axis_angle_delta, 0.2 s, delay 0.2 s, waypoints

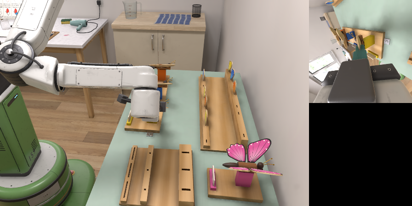R 609 -175 123, 9 80 -59, -6 -59 -80, 2. Base. Camera 630 -910 638, -2 83 -56, 100 2 -2

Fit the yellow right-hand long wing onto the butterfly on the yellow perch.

position: 0.0 0.2 0.1; rotation: -0.99 -0.09 -0.09 0.2; gripper: 1.3
base: 0.0 0.0 0.0
